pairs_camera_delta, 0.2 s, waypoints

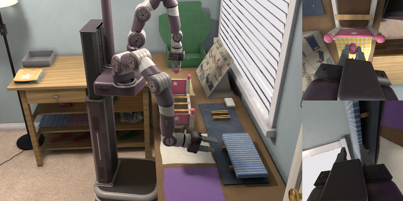R 300 218 1637, 97 18 15, -23 84 49, 43. L 160 -196 2145, 2 86 50, -98 -9 20, 24. Base. Camera 1876, -2 -86 -50

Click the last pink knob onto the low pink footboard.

R: position x=+19 y=-11 z=+19 rotation rx=+0.0 ry=-2.2 rz=-1.2 | L: position x=+1 y=+0 z=+0 grip=-10 | base forward=+1 left=-2 turn_left=-2.1
